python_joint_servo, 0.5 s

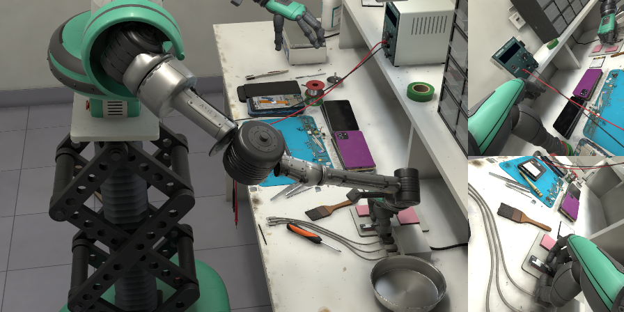R joints 59 38 -66 46 109 -71 -97, 536 -268 771, 1 1 -100, 1 100 1, 13, tips 17 27 106, 18 67 108, 6 43 74, -10 40 66, -22 39 60. L joints -14 114 -8 127 6 -2 88, 446 242 974, 25 -18 -95, -77 55 -31, 96, tips 15 12 123, 21 -106 124, 4 -106 125, -13 -107 122, -28 -104 102. Torso joints 295. Base. Camera 75 -1509 1888, 9 81 -58, 99 -12 -1
right.servo_j([1.022, 0.656, -1.157, 0.802, 1.902, -1.240, -1.690])
right.gripper.move(0.013)
right.move_thumb(0.017, 0.027, 0.106)
right.move_index(0.018, 0.067, 0.108)
right.move_middle(0.006, 0.043, 0.074)
right.move_ring(-0.010, 0.040, 0.066)
right.move_little(-0.022, 0.039, 0.060)
left.servo_j([-0.245, 1.984, -0.139, 2.218, 0.108, -0.041, 1.544])
left.gripper.move(0.096)
left.move_thumb(0.015, 0.012, 0.123)
left.move_index(0.021, -0.106, 0.124)
left.move_middle(0.004, -0.106, 0.125)
left.move_ring(-0.013, -0.107, 0.122)
left.move_little(-0.028, -0.104, 0.102)
torso.move(0.295)
base.move(0.000, 0.000, 0.000)

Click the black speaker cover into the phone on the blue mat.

right.servo_j([1.018, 0.639, -1.154, 0.773, 1.900, -1.237, -1.708])
right.gripper.move(0.012)
right.move_index(0.017, 0.066, 0.107)
right.move_middle(0.006, 0.044, 0.074)
right.move_little(-0.021, 0.039, 0.060)
left.servo_j([-0.249, 1.985, -0.135, 2.217, 0.109, -0.040, 1.544])
